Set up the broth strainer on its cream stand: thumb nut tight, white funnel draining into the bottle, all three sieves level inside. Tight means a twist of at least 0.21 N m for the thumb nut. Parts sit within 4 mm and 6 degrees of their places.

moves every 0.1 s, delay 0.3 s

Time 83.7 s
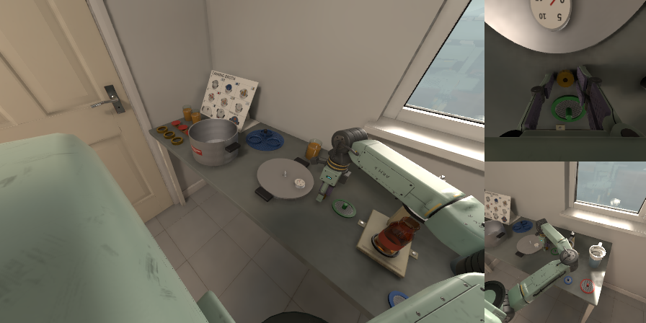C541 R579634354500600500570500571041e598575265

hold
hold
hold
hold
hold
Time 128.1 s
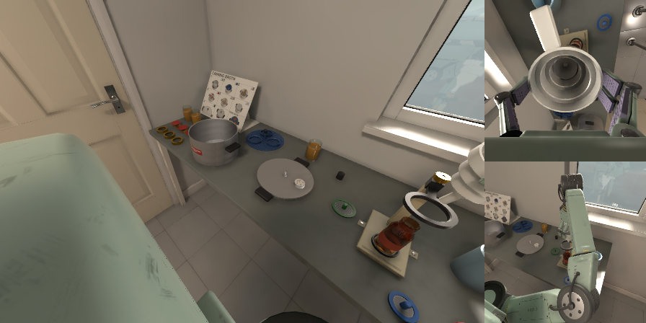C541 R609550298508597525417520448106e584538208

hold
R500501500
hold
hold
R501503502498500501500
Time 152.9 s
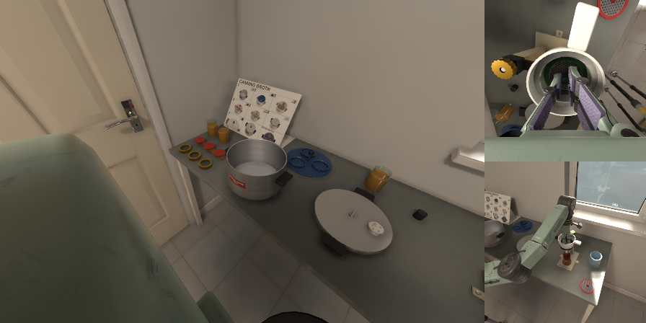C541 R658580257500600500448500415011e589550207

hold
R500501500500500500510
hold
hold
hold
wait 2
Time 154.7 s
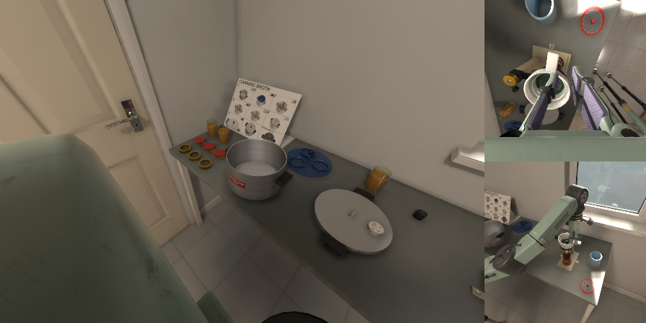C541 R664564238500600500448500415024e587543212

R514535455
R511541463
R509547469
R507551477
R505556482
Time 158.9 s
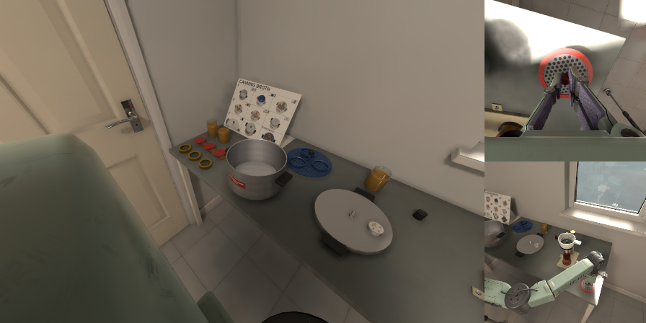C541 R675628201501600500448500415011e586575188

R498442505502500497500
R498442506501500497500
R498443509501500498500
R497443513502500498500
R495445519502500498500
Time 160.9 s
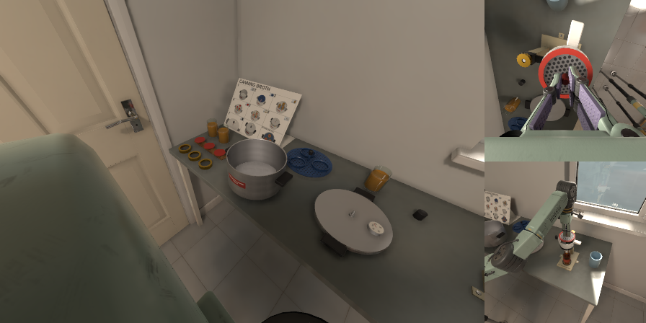C541 R658564257501600501448501415011e587541213

hold
hold
R500504500
R500508500e503507496
R500511500
R500511500
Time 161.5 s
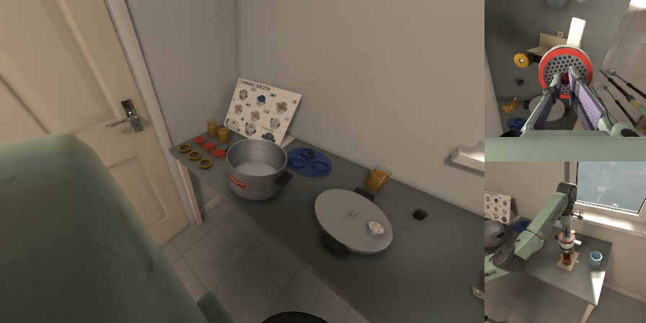C541 R658566257500600500448500415011e588541214

R500511500
R500509500
R500506500
hold
R500501500
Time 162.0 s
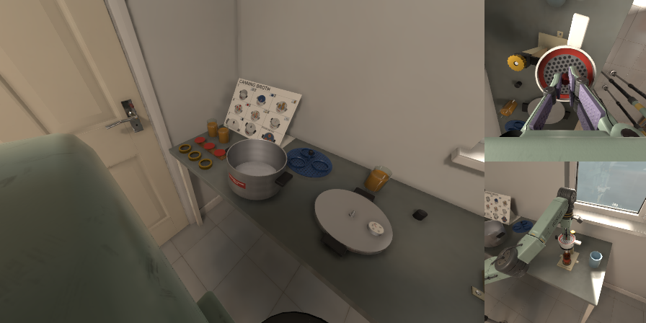C541 R658571257500600500448500415011e589545211

hold
hold
R500501500500500500513
hold
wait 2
R500500500
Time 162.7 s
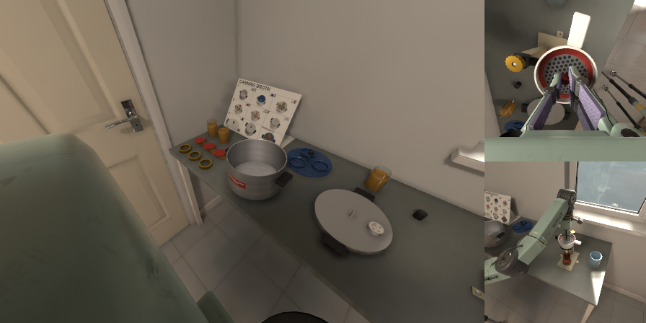C541 R658572257500600500448500415013e589546210

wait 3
R500494500
R500487498500500500524
R499481489501500499500
R498480477502500498540
R496486462502500497540
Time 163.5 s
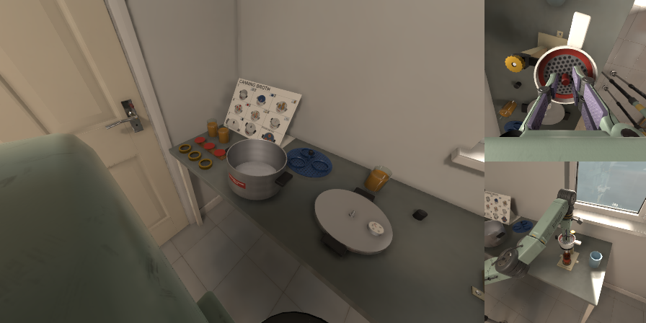C541 R658572257500600500448500415024e589545211

R495493453501500497540e486506465
R495498450501500497540e488512465
R495500449502500498540
R495500448501500499540
R495500452501500499540
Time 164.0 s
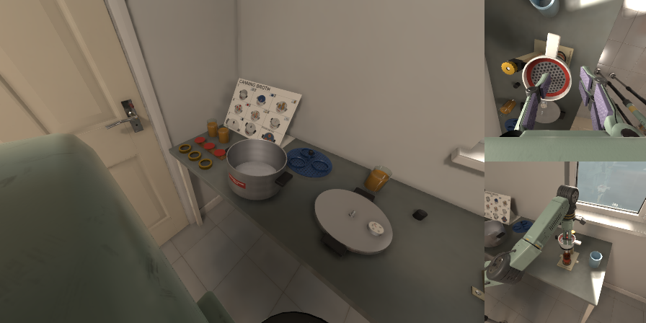C541 R656564243504600502448504415056e584543202

R496501459501500499533
R497501467500500499527
R498501478500500499500
R498501486500500499511
R499500492
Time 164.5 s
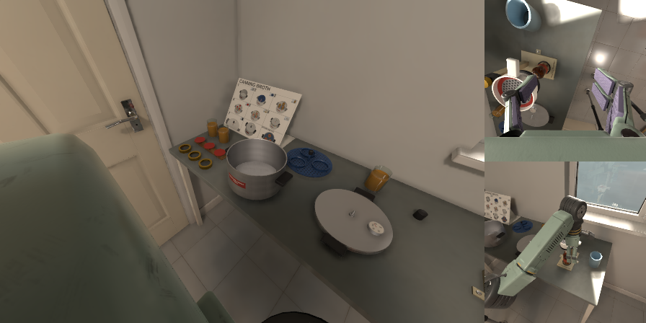C541 R654564218507600505448508415100e575547187

R500500495
hold
hold
hold
hold
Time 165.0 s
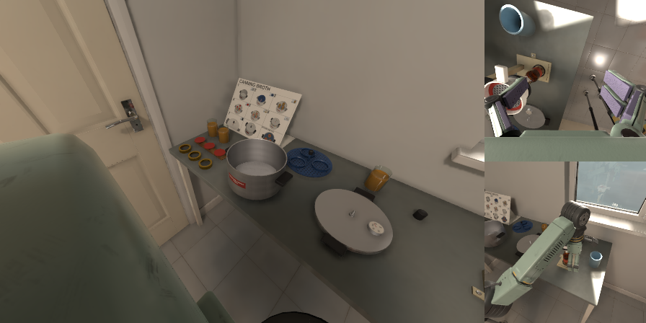C541 R653564210509599505449509415120e572547183

hold
hold
hold
hold
hold
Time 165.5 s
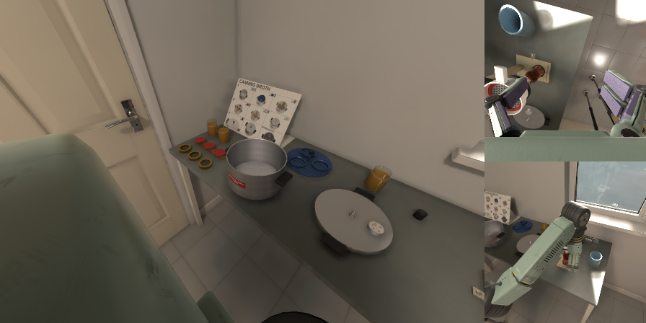C541 R653564210509599505448509415120e572547183

hold
hold
hold
hold
hold
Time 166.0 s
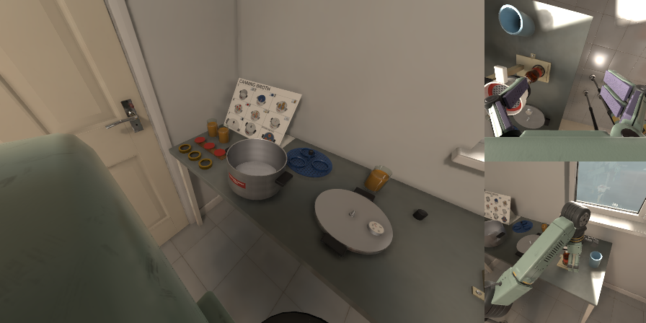C541 R653564210509599505448509415120e572547183

done
